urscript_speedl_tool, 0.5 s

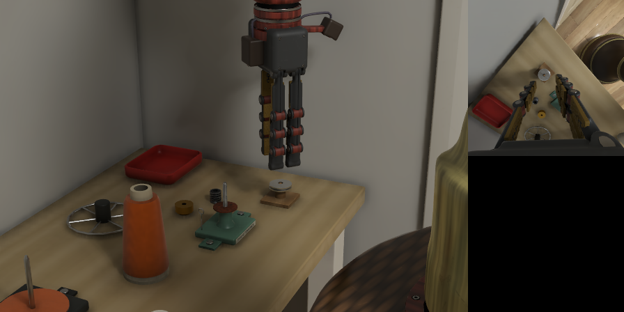R 55 409 1035, 0 100 1, 36 1 -93, 42. Base. Camera 496, -1 38 93, 100 1 0

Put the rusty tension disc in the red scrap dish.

speedl(in_tool([-0.164, 0.088, -0.028, 0.00, 0.00, 0.00]), a=5)
rq_move(173)
set_base([0.000, 0.000, 0.000])
